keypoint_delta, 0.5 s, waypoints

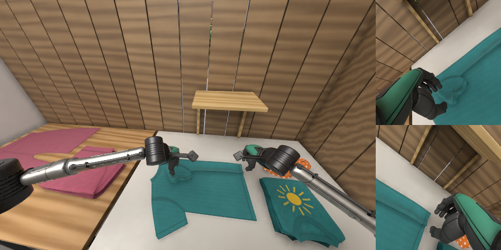R 246 433 365, 1 99 17, 14 -17 98, 30, tips 15 24 124, 21 69 126, 4 69 125, -13 69 121, -27 71 109. L -64 433 347, -1 100 0, -14 0 -99, 33, tips 15 -23 124, 21 -70 125, 4 -71 125, -12 -71 122, -28 -73 110. Base. Camera 1344, -1 54 84, 100 1 0

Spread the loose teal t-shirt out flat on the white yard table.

R495506451501499499489506479t500503501i500496500m500497500r500498500l500498500 L498510447507499511494499488t499496500i500505500m500504500r500504500l501503500 B500500500
